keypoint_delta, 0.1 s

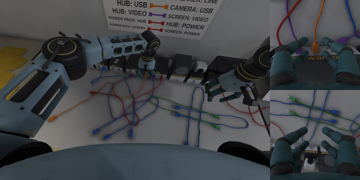R 323 387 196, 0 100 0, -100 0 5, 30, tips 19 -23 131, 19 23 131, -19 23 131, -19 -23 131. L 60 503 392, 1 100 2, -97 0 25, 28, tips 18 22 131, 19 -22 131, -19 -23 131, -19 25 131. Base. Head 0 60. Camera 568, 0 87 50, 100 0 0

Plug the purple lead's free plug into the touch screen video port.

R450511527504500497496500504t500500500i500499500m500500500r500501500 L482452468504500497496500500t500499500i500501500m500501500r500497500 B500500500 E500499
